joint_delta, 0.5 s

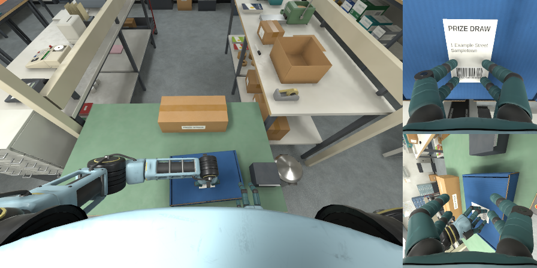R joints -27 56 -73 134 -67 -76 -82, 194 -162 208, 79 0 -62, -62 1 -79, 70, tips 18 -43 131, 19 43 131, -19 43 131, -19 -43 131. L joints 35 12 -92 89 -146 79 0, 274 -25 80, 2 0 -100, 10 -100 0, 41, tips 19 28 131, 19 -29 131, -19 -29 131, -19 28 131. Torso joints 920. Base. Head 0 60. Camera 116 -1 803, 50 0 -87, 0 -100 0

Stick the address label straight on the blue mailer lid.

R500500500501499499499501t500500500i500500500m500500500r500499500 L506510509518522513494474t500487500i500515500m500512500r500487500 E499500
